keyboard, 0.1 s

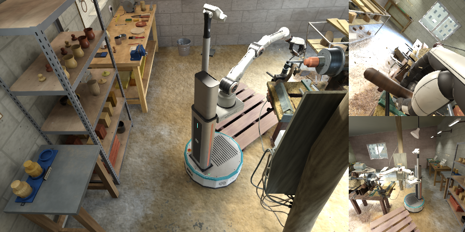R 1107 1114 1843, 29 96 -5, 95 -29 10, 26, tips 21 38 177, 30 86 178, 7 85 178, -17 82 172, -39 83 155. Base. Camera 1387, -4 72 69, 100 5 0

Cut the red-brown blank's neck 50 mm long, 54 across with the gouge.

> x15
